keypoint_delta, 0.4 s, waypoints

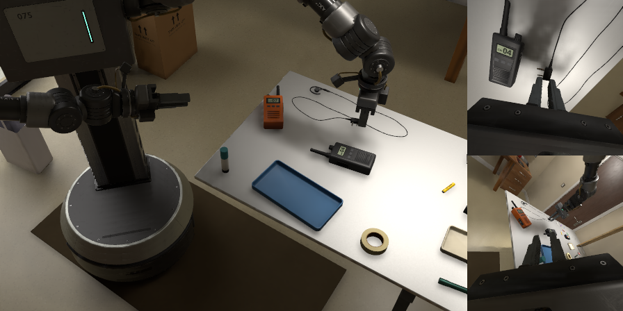R -153 854 912, 94 22 27, 31 -86 -39, 20. L 307 973 945, 0 100 0, 30 0 95, 13. Camera 1934, -3 76 65, 100 4 0

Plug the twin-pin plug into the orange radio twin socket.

R500500500500500500500500500 L428447498486500488514500512
